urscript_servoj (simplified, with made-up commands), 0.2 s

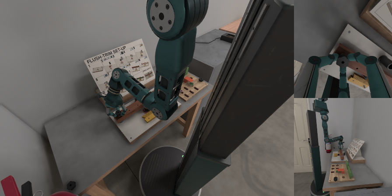R joints 21 -3 109 40 -99 105, 368 -36 90, -1 0 -100, -46 -89 0, 27, tips 0 -22 152, 19 11 150, -18 11 152. Torso joints 828. Base. Camera 17 343 709, 27 -63 -72, -94 -35 -5
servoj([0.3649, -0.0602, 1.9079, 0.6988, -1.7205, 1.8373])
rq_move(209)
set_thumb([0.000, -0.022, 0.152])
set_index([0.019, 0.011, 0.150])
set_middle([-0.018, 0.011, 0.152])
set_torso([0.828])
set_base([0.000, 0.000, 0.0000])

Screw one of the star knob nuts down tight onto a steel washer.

servoj([0.3170, -0.1532, 2.0007, 0.5409, -1.4054, 2.2562])
rq_move(235)
set_thumb([0.000, -0.004, 0.144])
set_index([0.004, 0.002, 0.142])
set_middle([0.006, -0.004, 0.137])
set_base([0.000, 0.000, -0.0004])
